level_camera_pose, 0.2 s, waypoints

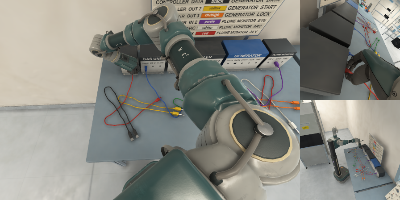R -94 583 514, 7 99 12, 99 -6 -11, 7, tips 14 33 124, 25 56 126, 7 55 125, -10 43 56, -22 42 51. Base. Head -37 60. Camera 1440, 0 87 49, 100 0 0
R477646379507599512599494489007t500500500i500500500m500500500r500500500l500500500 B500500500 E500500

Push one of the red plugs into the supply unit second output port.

R476646381507599513599494489000t503520493i497489496m499492496 B500499500
